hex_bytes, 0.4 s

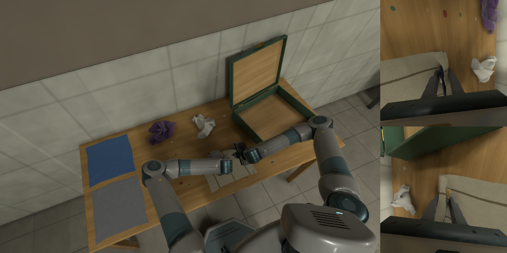R 223 1139 543, -19 85 50, 30 53 -79, 34. L 82 1139 488, -19 85 49, -30 -52 80, 30. Base. Camera 1168, -3 84 54, 100 4 0

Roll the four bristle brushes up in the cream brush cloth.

80282B7BDB17815812C797FE7E17C14CB80E7E9D04800800800
